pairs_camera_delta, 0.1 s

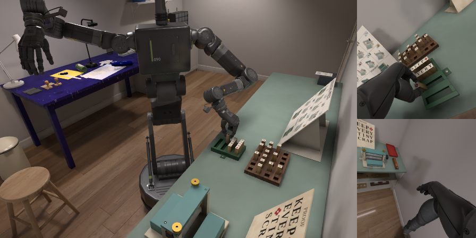R -491 -195 816, 4 85 52, 13 51 -85, 96, tips 15 -12 123, 21 106 124, 4 106 125, -13 107 122, -28 104 102. L 252 82 1109, 4 84 54, -84 -27 47, 4, tips 15 -33 124, 16 -59 125, 7 -45 63, -10 -42 56, -22 -42 51. Base. Camera 722, -3 -85 -52

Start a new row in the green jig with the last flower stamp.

R: position x=+0 y=+0 z=+0 | L: position x=+0 y=+5 z=+5 rotation rx=-0.2 ry=+0.2 rz=-0.3 grip=-4 thumb thumb_x=+1 thumb_y=-12 thumb_z=-4 index index_x=+2 index_y=+11 index_z=-4 middle middle_x=+0 middle_y=+0 middle_z=+1 ring ring_x=+0 ring_y=+0 ring_z=+0 little little_x=+1 little_y=+1 little_z=+0 | base forward=+0 left=+0 turn_left=+0.0
